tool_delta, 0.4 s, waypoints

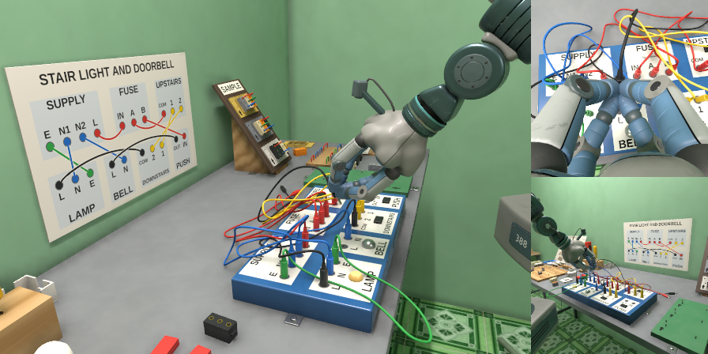R 120 241 625, -59 72 36, 81 49 33, 1, tips 0 -12 159, 12 0 159, 0 8 158, -9 0 157. Base. Camera 396, -2 33 94, 100 5 0

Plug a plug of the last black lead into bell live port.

R468532543502513507499t500523486i468500478m500470478r527500481 B500500500
